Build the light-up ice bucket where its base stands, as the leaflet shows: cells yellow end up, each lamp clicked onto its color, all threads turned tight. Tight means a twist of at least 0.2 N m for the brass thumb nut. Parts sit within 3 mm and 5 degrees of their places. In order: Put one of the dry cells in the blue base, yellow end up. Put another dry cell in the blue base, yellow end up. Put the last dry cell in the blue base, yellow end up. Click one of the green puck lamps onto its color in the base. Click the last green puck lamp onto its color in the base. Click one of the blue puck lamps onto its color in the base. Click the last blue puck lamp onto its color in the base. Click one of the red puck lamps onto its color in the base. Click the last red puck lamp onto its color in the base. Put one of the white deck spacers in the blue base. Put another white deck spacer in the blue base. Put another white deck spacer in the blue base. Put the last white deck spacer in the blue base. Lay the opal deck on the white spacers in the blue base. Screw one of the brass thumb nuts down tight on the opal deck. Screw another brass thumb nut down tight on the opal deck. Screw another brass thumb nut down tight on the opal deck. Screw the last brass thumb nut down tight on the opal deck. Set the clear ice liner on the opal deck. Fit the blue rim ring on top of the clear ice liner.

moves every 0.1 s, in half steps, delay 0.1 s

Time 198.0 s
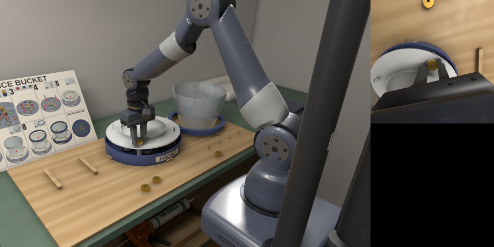C525 R466623469500600501429501429025e518507432

hold
hold
hold
R503500500500544500500
R503500500500588500500
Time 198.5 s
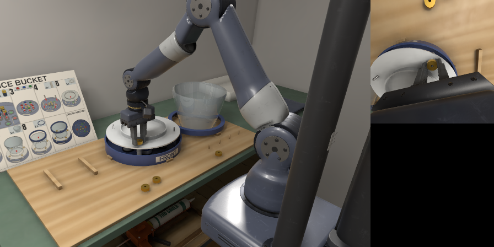C525 R466623469501600501427501431025e518507432

R503500500500604500500
R503500500500604500500
R503500500500604500500
R503498500500602500500
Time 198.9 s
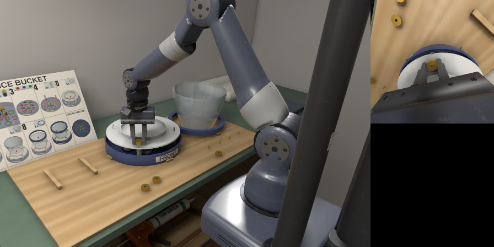C525 R466623469501600501400501502025e518507433

R503498500500604500500
R503498500500604500500
R503498500500602500500
R503498500502604501500
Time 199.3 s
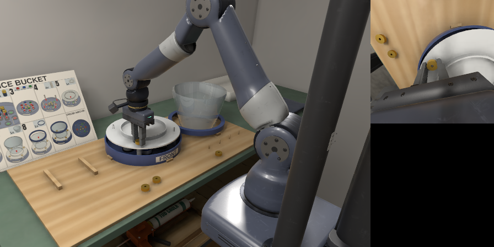C525 R466623469501600500431501572025e518507433

R503498500502604501500
R503498500500604500500
R503498500500604500500
R503498500500606500500
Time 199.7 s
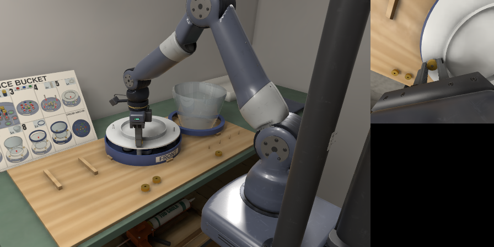C525 R466623469500600500502500600025e518507433

R503498500502604501500
R503498500502602501500
R503498500500602500500
R503498500500602500500
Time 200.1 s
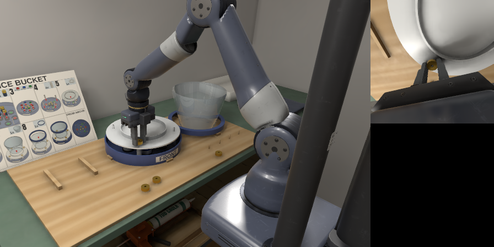C525 R466623469500600501573500568025e518507432

R503498500500604500500
R503498500500604500500
R503498500500604500500
R503498500500602500500
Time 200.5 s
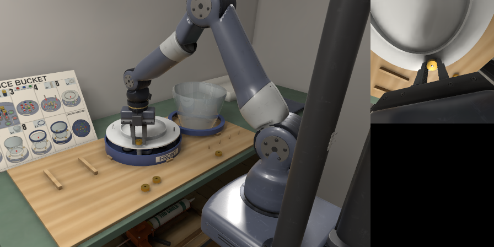C525 R466623469500600501600500496025e518507432

R503498500500604500500
R504498501500604500500
R504498501502604501500
R504498501502602501500
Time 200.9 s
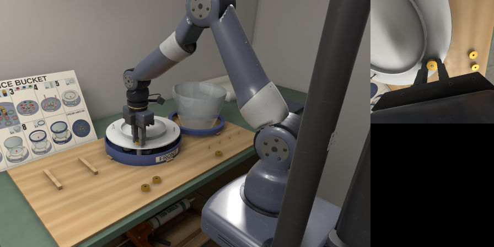C525 R466624469500600501568501426025e518507432

R503498500500604500500
R503498500500604500500
R503498500500602500500
R504498501500596500500
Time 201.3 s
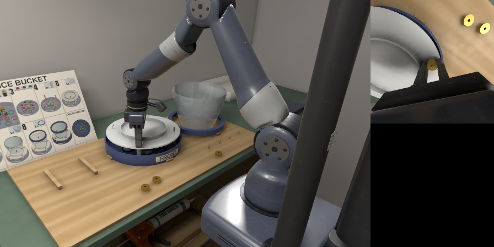C525 R466624469500600501495501400025e518507432

R504498501500560500500
R504498501500522500510
R503498500500502500506
hold
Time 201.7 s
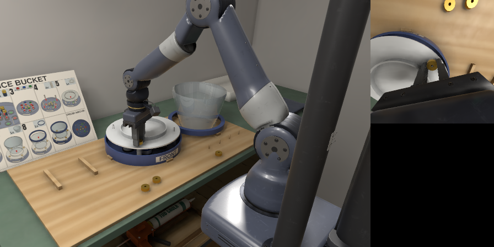C525 R467624469501600501460501408031e518507433

R503498500
R503498500500492500500
R502498501500456500500
R500498500500418500500
